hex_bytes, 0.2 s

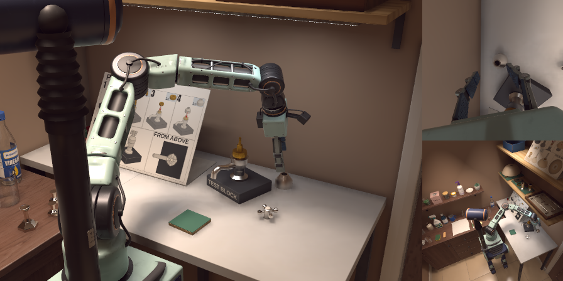R 207 586 1258, 20 92 35, -15 38 -91, 75. Base. Camera 689, 0 39 92, 100 0 0

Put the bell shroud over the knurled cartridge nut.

81082586E7E98463E6745800800800
